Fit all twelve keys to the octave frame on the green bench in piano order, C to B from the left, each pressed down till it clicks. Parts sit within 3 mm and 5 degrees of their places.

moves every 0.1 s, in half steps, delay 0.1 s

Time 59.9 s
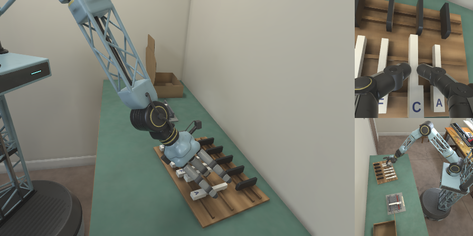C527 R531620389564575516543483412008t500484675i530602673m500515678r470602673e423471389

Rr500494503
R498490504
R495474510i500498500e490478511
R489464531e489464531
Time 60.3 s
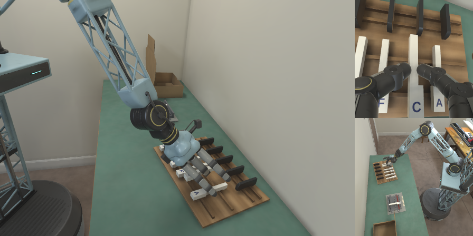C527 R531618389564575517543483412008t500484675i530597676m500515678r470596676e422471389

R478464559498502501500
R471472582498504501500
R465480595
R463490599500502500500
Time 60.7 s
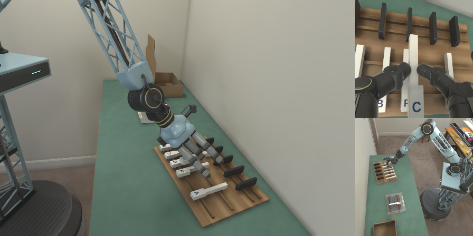C527 R526611403564575515542482411008t500484675i530595676m500515678r470595676e420462401

R463494599500504500500e501472610
R462496602e498476614
R463498603498502501500
R463500599498502501500
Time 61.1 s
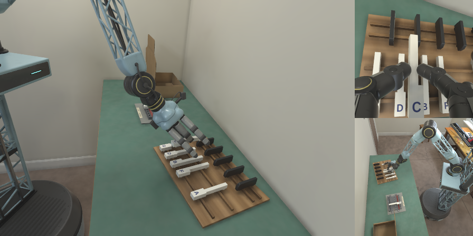C527 R517610424564575514540482410008t500484675i530595676m500515678r470595676e420455423

R461502600498504501500
R462502602
R462500602498504501500e477492606
R463500599e472494607
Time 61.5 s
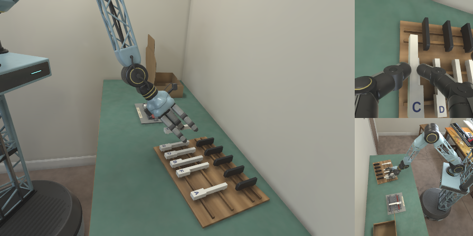C527 R509610446564576512538481409008t500484675i530595676m500515678r470595676e417452444

R462500602500504500500
R462500602
R461500600497504499500
R461500600
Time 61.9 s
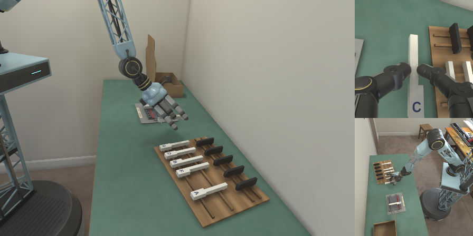C527 R501610467565576510536481408008t500484675i530595676m500515678r470595676e411451465

R462502602500504500500
R463502599500504500500e447508597
R460500598498504501500e439510599
R460500603e436512594
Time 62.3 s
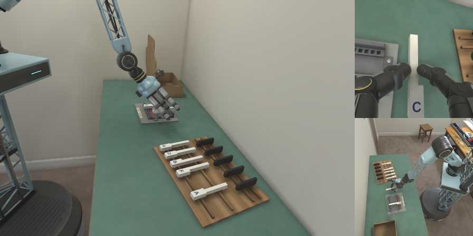C527 R493610488565576508533481408008t500484675i530595676m500515678r470595676e401452485

R461500600e434514591
R463502599499504498500e430518588
R461504600e427522588
R461508600498502501500e423530588
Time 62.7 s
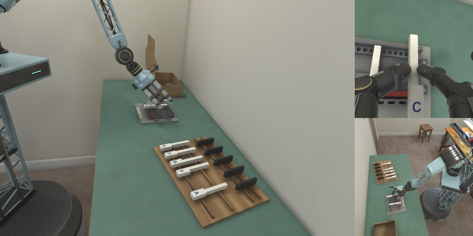C527 R485610510565576506531480407008t500484675i530595676m500515678r470595676e387455504

R461510600498502501500e418536587
R463518592499504498500e423544584
R468524581499504498500e430552577
R477530557
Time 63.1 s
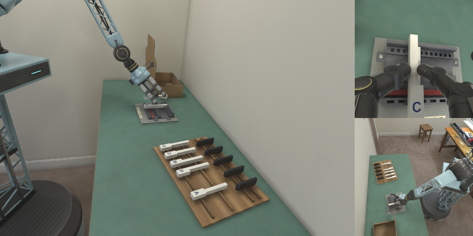C527 R477613531565576504529480407008t500484675i530595676m500515678r470595676e371462522

R488532533500502500500
R496522512
R498510504
hold
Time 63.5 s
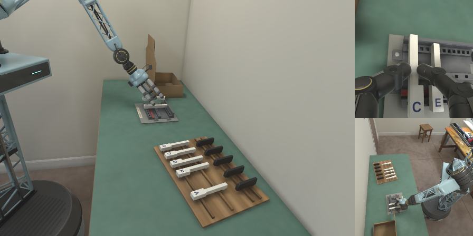C527 R475619537565576503528479406008t500484675i530595676m500515678r470595676e365470531

hold
hold
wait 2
R502498499
hold
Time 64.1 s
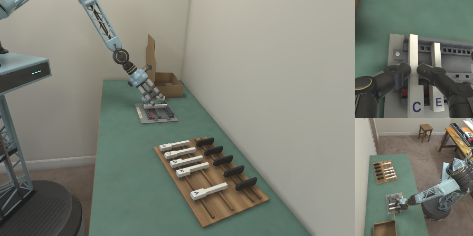C527 R475619537565576503528479406008t500484675i530595676m500515678r470595676e365470531

hold
R499500498
R496502498
R496504498499500498500
R496510498
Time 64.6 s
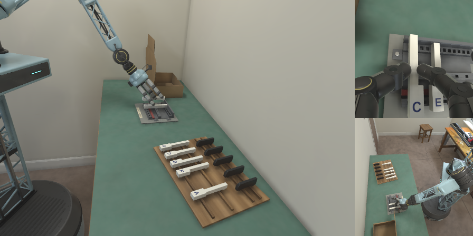C527 R475619537565576503528479406008t500484675i530595676m500515678r470595676e365470531

R497516499
R503514501
R506508501
R504506500
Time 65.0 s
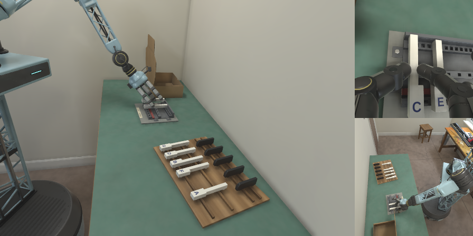C527 R475622537566575503528479406008t500484675i530595676m500515678r470595676e365472533

R502508499
R500512500
R500514500
R502514499
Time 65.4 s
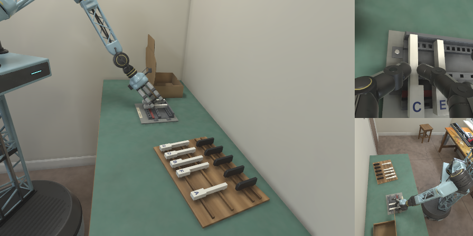C527 R475623537566575503528479406008t500484675i530595676m500515678r470595676e366474533

R504518500
R504520500
R504520500
hold
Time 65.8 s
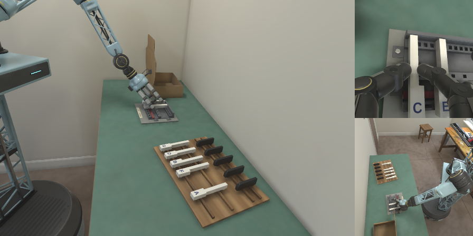C527 R475625537566575503528479406007t500484675i530595676m500515678r470595676e367475534

hold
R503506498t500513495i500499501m500478491
R502500499t500504498i500499500m500492497
R502498499t500500499i500500499m500500501
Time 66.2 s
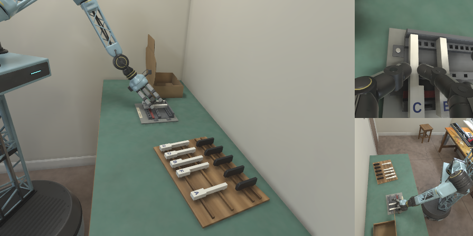C527 R475626537566575503528479406008t500484675i530595676m500515678r470595676e368475534

R502496499t500500499i500501500m500501500
R502480499t500500499i500501500
R502462496m500501500
R508444476t500498500m500503500
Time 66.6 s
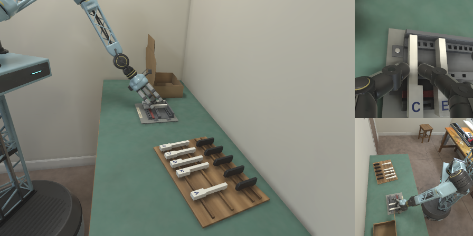C527 R476624537566575503528479406011t500481675i530596675m500516678r470595676e367474533

R517440452501498497500t500498501i500512494r500512494
R529450425502496496500t500495501i500517491m500505500r500518490
R536468407502496496500i500517490r500519489e574446418
R539482400503496498500t500496501i500516489r500515490e580460417
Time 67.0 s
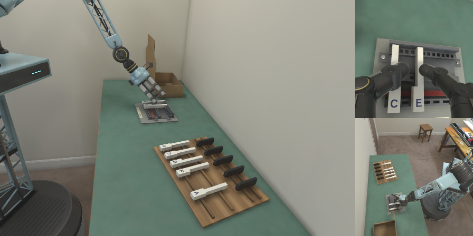C527 R479612528567574504529479407015t500480675i530605671m500519678r470604672e371462523

R538490403503496498500i500513490r500512491
R536496402502494496500i500510492r500508493
R536498400i500506495r500506495
R539498400503496498500r500504496
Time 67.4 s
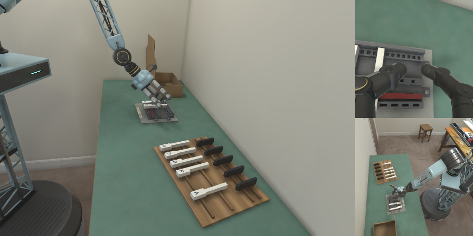C527 R487610507569572507532479407021t500477676i530621660m500522678r470621661e387456506

R540500397502496496500r500505496e569492414
R540500395502494496500e563498416
R539500396503494498500e559500414
R538500394503496498500r500501499
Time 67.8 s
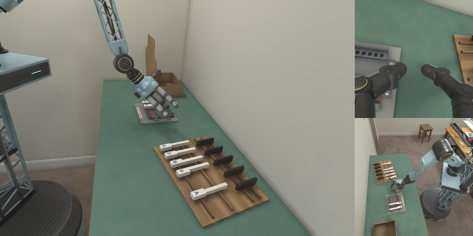C527 R495610485570571510534480408022t500477676i530625657m500522678r470624658e402454488

R538500394502496496500
R540500397504494495500
R539500396504494495500e546508408
R539500393503496498500e539510412
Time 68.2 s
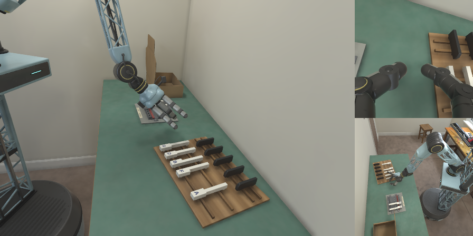C527 R503610463571569514537481409022t500477676i530625657m500522678r470625657e413455468

R539500396503496498500e534512411
R540500397502496496500e530514413
R539502396502496496500e529518414
R537506397502496496500e530522415
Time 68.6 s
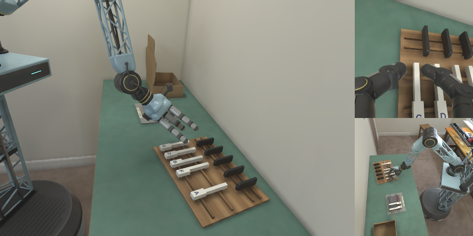C527 R512610440572567518539482410022t500477676i530625657m500522678r470625657e421457450

R537512397502496496500e529530418
R534522408502494496500e530538427
R528532421502494496500e532546435
R521536447e529544456
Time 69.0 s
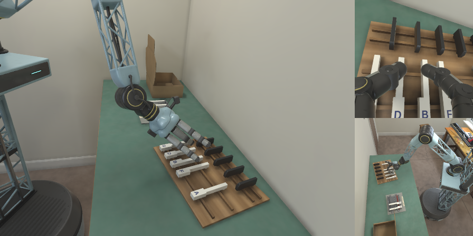C527 R519613419573565522542482411022t500477676i530625657m500522678r470625657e427464432

R510534470502500499500e522536479
R504522491
R501508497
hold
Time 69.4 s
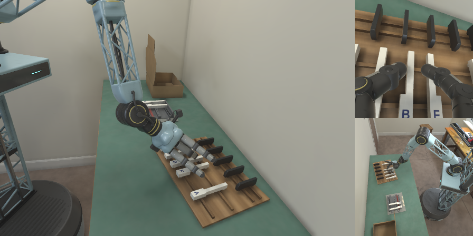C527 R522620411573564524544483412022t500477676i530625657m500522678r470625657e432471426

hold
hold
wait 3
R499500503
hold
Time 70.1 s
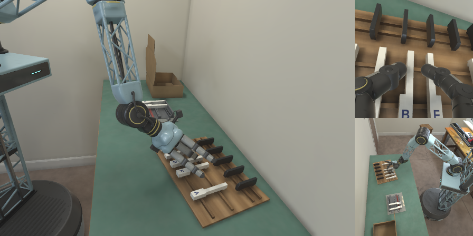C527 R522620411574564523543483411022t500477676i530625657m500522678r470625657e432471426

R500500500
hold
R499506498
R499518498500498500500
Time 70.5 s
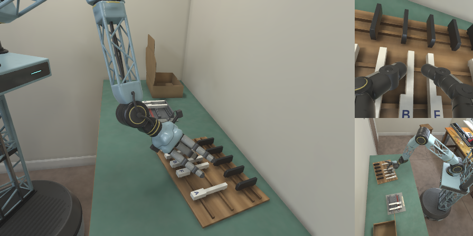C527 R522620411574564523543483411022t500477676i530625657m500522678r470625657e432471426

R499530498
R501532497
R499528498
hold
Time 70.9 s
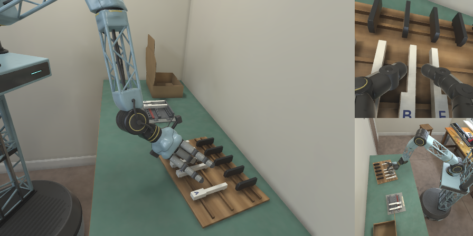C527 R522626411573564524544483412022t500477676i530625657m500522678r470625657e434475425

hold
hold
Rt500503500m500497500
Rt500505500m500495500
hold
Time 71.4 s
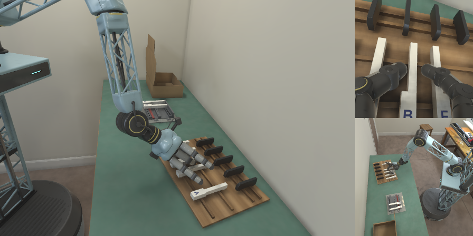C527 R522627411573564524544483412022t500477676i530625657m500522678r470625657e435477425

Rt500505500m500495500
Rt500505500m500495500
Rt500505500m500495500
Rt500502499m500496498
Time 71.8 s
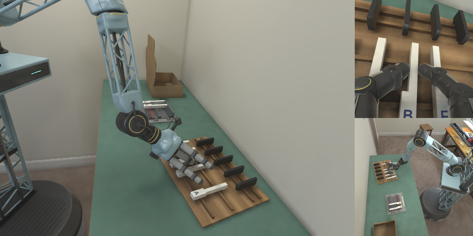C527 R522627411573564524544483412011t500482676i530625657m500516678r470625657e435477425

Rt500508496i500496503m500485493r500496504
Rt500515493i500493506m500475488r500493506
Rt500518492i500493506m500472486r500493506
R500494500t500518492i500492506r500492506
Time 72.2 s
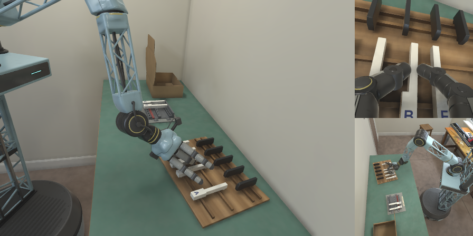C527 R522627411573564524544483412007t500484675i530621660m500514678r470622660e435477425

R500480500i500492506r500492506
R500468500i500492506r500492506e487476506
R500464500i500492505r500492505
R500472500i500492505r500492505
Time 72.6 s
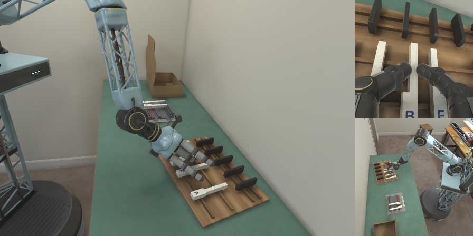C527 R522623411573564524544483412006t500484675i530612667m500514677r470613667e433474425

R500486500i500492505r500492505
R500494500i500492505r500492505
hold
hold
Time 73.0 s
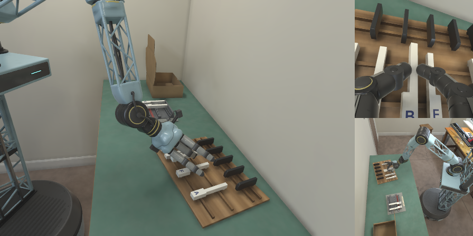C527 R522620411573564524544483412006t500484675i530603673m500514677r470603673e432471426

R498484504
R496466512
R486458535499502498500
R476462560499504498500e473460552
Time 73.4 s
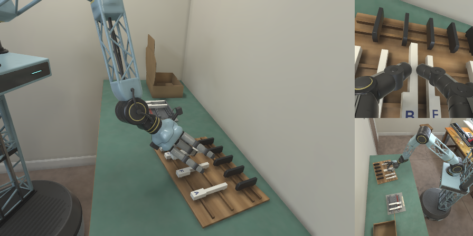C527 R522616412573563524544483412006t500484675i530599675m500514677r470600675e430468426

R470474585497504499500e475464570
R468484596497504499500e477472576
R465492599500504500500e479480579
R463498599500504500500
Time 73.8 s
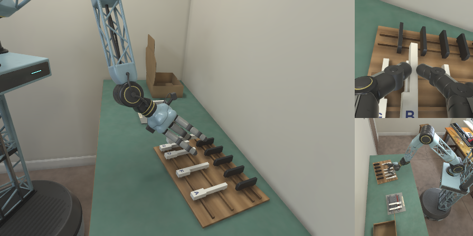C527 R516610428575563521541481411006t500484675i530599675m500514677r470600675e424460439

R464500600497504499500
R464500600497504499500
R464500600499506498500e471494589
R463502599499506498500e467498591
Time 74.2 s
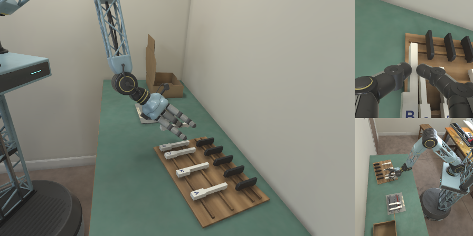C527 R508609450576563518538480410006t500484675i530599675m500514677r470600675e419457456

R464502598497504499500e464498589
R464500598498504501500e461498585
R464500598499504498500
R463502599499506498500
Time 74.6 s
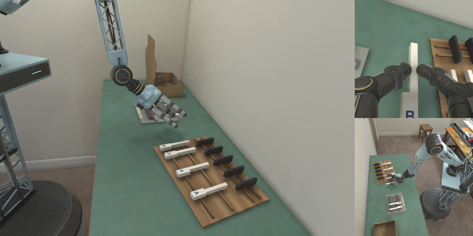C527 R501610471576563515535479409006t500485675i530599675m500514677r470600675e412456475

R463506599
R464510598497504499500e451514585
R470522585497504499500e457526586
R473532571497504499500
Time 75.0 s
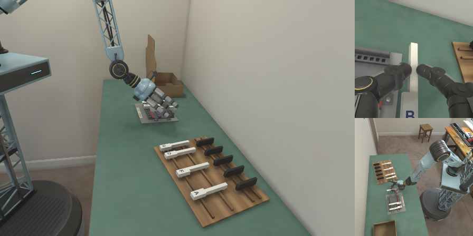C527 R493611492577562512532477408006t500485675i530599675m500514677r470600675e402458492

R484534543
R491532520500502500500
R497518507
hold
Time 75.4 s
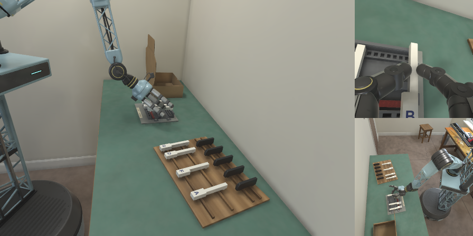C527 R489618502578562509530476407006t500485675i530599675m500514677r470599675e399464504

R500498500
hold
hold
R500500500
R497502499
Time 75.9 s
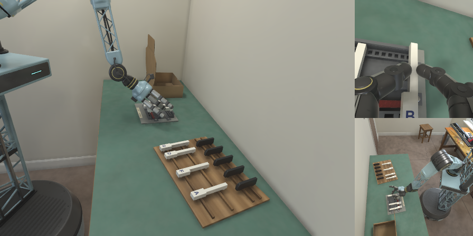C527 R489618502578562509530477407006t500485675i530599675m500514677r470599675e399465504

R494508499
R493512500
R496516500
R500516500
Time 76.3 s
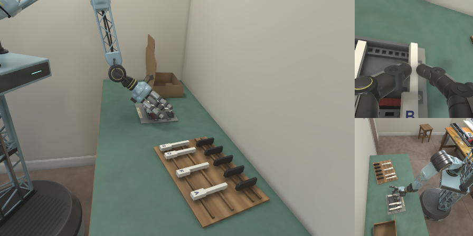C527 R488620502578562509530477407006t500485675i530599675m500514677r470599675e400466505

R506512501
R506508501
R501506502
R500508500
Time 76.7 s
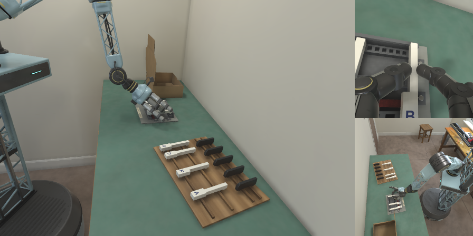C527 R489623503578562509530477407006t500485675i530599675m500514677r470599675e402469505

R500512500
R502516499
R502518499
R504520500
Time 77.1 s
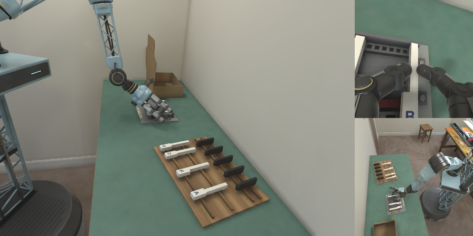C527 R489624503578562509529477407006t500485675i530599675m500514677r470599675e403470506

R504520500
R504520500
hold
hold
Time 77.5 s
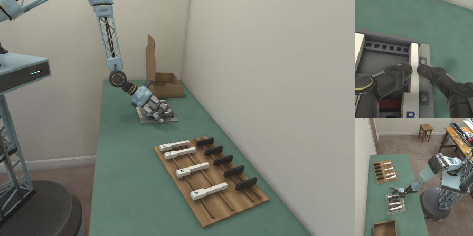C527 R489626503578562509529477407006t500485674i530599675m500515677r470599675e403472506

R502508499t500508497m500485494e496506509
R500500500t500499500m500499500e493498507
R500500500m500501500e498498501
R502498499t500499500e501496497
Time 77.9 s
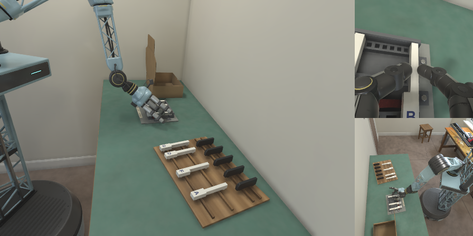C527 R489626503578562509530476407007t500485675i530599675m500516678r470599675e402472508

R502482499e493484493
R501462497t500499500m500501500e484466486
R503442486t500498500m500502500e480448472
R509432473499500506500t500497500i500512492r500512492
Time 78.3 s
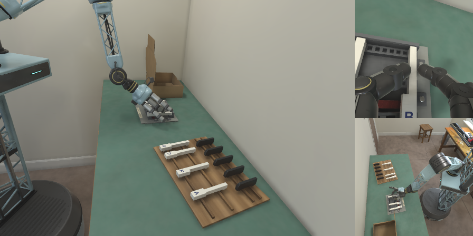C527 R489622503578562509530476407010t500483675i530599675m500516677r470599675e401468506

R518442453497500518500t500494500i500514491m500504500r500518488
R524458440496500528500t500495501i500515490r500519487
R526476432496498531500t500496501i500515489r500515489e513452412
R526488432496498528500i500512491r500509493e523466412
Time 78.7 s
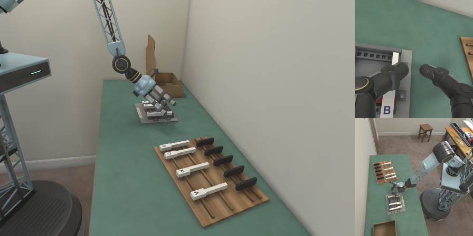C527 R492610494571570508532478408018t500479675i530611667m500520678r470615665e399454492

R524492433495498526500i500509493
R525494435497500525500t500499500r500502498
R523496439499500524500r500501499
R522498441498498523500i500501499r500501499
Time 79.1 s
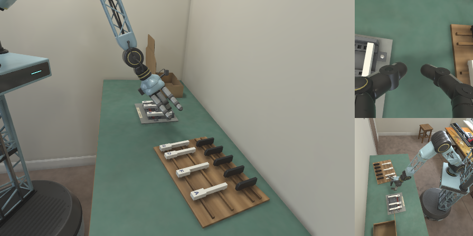C527 R497609480555583506536483408021t500477676i530624658m500521678r470624658e404448473

R525496437496498524500r500503497
R525496437496498524500
R527496434495498526500e531510424
R529498423496500531500
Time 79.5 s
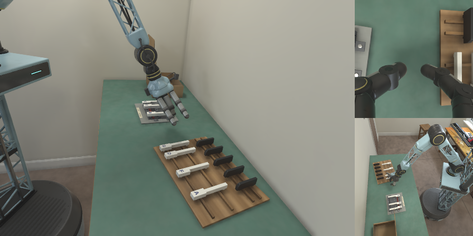C527 R501608467540591504540487409021t500476676i530624658m500521678r470622659e411448454

R534500415495500534500
R535508409493498535500
R532516416492498533500
R527528434494498528500
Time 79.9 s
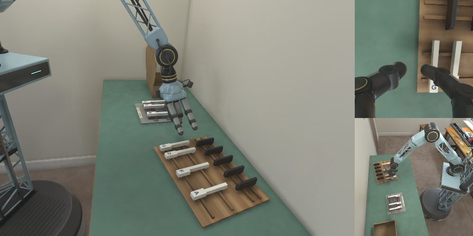C527 R508609448518598500543493410021t500476676i530623658m500521678r470622659e419454440

R518536453497500521500
R509538473497500511500
R504534488
R501520497
